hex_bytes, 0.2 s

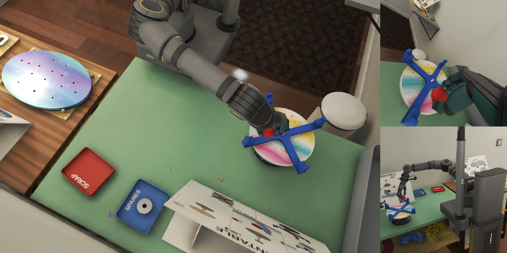R 235 680 354, 0 100 0, 99 0 17, 28, tips 13 20 104, 18 61 105, 3 59 104. Base. Camera 851, 3 88 47, 100 -3 0

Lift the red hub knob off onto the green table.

7435C184B8007FD9C0D79800800800800800800800800800800800800
